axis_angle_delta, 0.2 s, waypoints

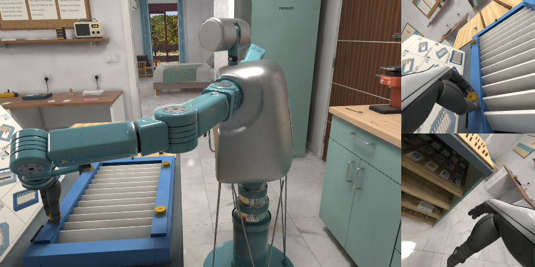R 261 -395 795, -8 0 -100, 100 0 -8, 96, tips 15 -12 123, 21 106 124, 4 106 125. L 398 645 950, 0 0 -100, -75 66 0, 20, tips 17 -28 125, 21 -64 126, 4 -63 125. Base. Camera -103 1096 1340, 27 -90 -33, -96 -28 -2

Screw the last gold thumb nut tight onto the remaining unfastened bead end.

right position: 0.0 0.0 0.0
left position: 0.0 0.0 -0.1; rotation: 0.01 0.01 1.00 6.2; gripper: 2.2; thumb: -0.1 0.1 0.0; index: 0.0 -0.2 0.0; middle: 0.0 -0.3 0.0
base: 0.0 0.0 0.0
